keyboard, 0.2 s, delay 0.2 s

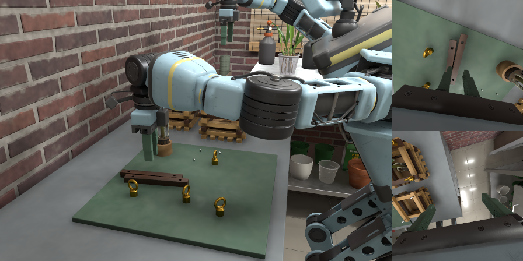R 125 146 1373, 0 100 0, 29 0 96, 110. L -111 350 739, 1 100 0, 18 0 98, 26. Base. Camera 433, 0 36 93, 100 0 0

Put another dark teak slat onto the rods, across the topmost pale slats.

-
